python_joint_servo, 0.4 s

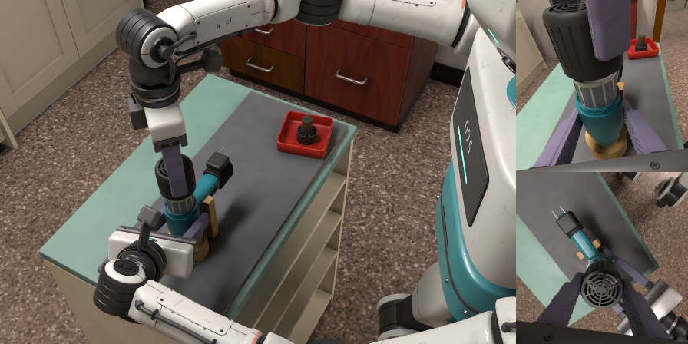R joints 99 8 -84 57 -86 100 -153, 561 -51 1009, 0 1 -100, -39 92 1, 59. L joints 52 4 -27 53 81 -85 104, 562 -54 885, -10 -85 -51, -99 12 0, 59. Torso joints 340. Base. Camera 333 553 1721, 10 -65 -75, -99 -12 -3
right.servo_j([1.719, 0.138, -1.470, 0.993, -1.506, 1.750, -2.677])
right.gripper.move(0.059)
left.servo_j([0.901, 0.073, -0.473, 0.923, 1.417, -1.483, 1.821])
left.gripper.move(0.059)
torso.move(0.340)
base.move(0.000, 0.000, 0.000)

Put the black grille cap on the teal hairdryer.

right.servo_j([1.713, 0.140, -1.472, 0.994, -1.512, 1.744, -2.730])
right.gripper.move(0.049)
left.servo_j([0.904, 0.072, -0.473, 0.915, 1.416, -1.487, 1.823])
left.gripper.move(0.049)
